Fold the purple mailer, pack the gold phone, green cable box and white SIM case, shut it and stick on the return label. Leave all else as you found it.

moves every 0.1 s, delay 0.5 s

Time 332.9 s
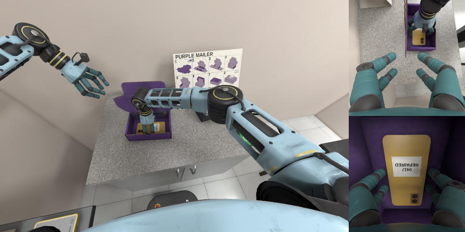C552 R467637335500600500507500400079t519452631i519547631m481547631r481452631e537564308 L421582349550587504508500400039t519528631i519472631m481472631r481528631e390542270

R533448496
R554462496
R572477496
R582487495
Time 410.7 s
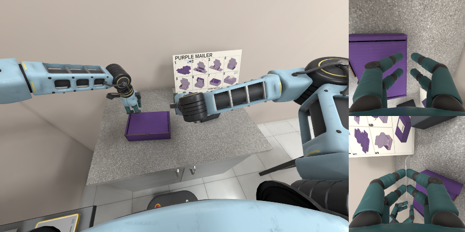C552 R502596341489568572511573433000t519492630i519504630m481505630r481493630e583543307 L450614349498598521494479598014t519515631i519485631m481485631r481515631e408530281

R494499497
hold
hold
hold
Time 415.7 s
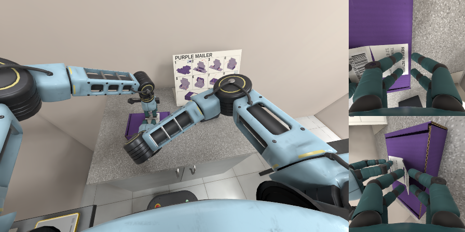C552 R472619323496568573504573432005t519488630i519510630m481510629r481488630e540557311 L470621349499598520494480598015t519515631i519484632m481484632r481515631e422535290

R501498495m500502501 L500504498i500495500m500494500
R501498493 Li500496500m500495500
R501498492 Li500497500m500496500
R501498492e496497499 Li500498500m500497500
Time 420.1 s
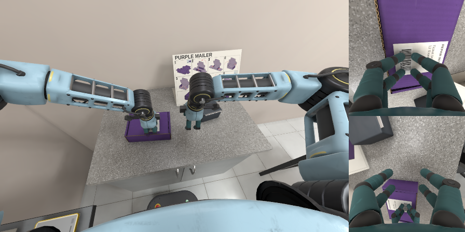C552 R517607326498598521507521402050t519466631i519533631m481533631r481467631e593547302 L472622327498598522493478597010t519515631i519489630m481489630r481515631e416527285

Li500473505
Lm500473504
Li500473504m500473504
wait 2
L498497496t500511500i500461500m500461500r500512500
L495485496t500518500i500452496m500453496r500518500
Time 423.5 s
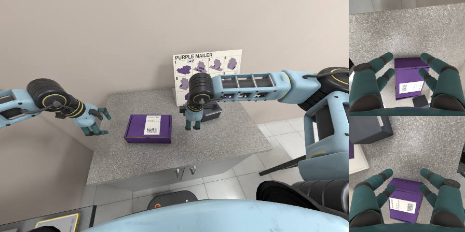C552 R517607326498598521507521402050t519467631i519533631m481533631r481467631e594547302 L422606319507597522494479597050t519533631i519467631m481467631r481533631e376540244

done
